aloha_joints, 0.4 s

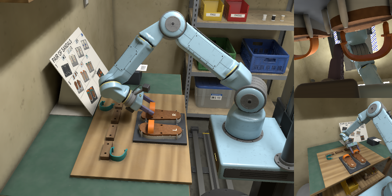R joints 18 50 33 96 -50 117 -16, 448 32 77, -82 -1 -57, 0 -100 1, 65. Torso joints 509. Camera 412 987 718, 5 -86 -52, -100 -6 2
[0.314, 0.879, 0.583, 1.680, -0.874, 2.039, -0.282, 0.90, 0.509]

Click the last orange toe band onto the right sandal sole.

[0.310, 0.898, 0.575, 1.682, -0.865, 2.008, -0.265, 0.74, 0.509]
